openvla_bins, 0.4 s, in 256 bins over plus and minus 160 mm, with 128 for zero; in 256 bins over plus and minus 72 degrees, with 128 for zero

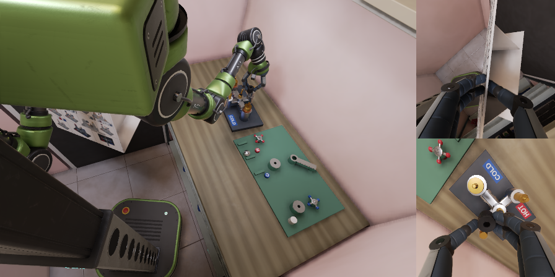R 210 -248 968, -9 55 83, -93 -34 12, 21, tips 0 -19 145, 12 20 147, -12 17 147. L -563 -189 800, -36 54 76, 35 -67 65, 0, tips 0 7 144, 12 -6 146, -12 -7 146. Base. Camera 1671, 8 -56 -82

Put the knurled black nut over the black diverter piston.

116 121 135 128 127 127 12 128 128 128 128 128 128 128 128 128 128 128 128 128 128 128 0 128 128 128 128 128 128 128 128 128 128 128 128
